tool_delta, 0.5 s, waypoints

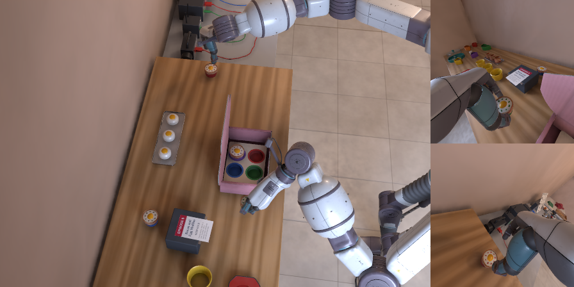R -35 1457 1413, 1 100 0, -37 1 93, 41, tips 22 16 154, 21 100 155, 9 54 93. L 99 1441 727, -28 94 18, 54 0 84, 27, tips 21 -25 153, 22 -90 154, 9 -55 81. Base. Camera 1582, -1 83 55, 100 1 0

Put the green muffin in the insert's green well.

R500501500500500500501t501500500i500500500m500500499 L514539500500500500484t502495500i500504500m500500501 B500500500
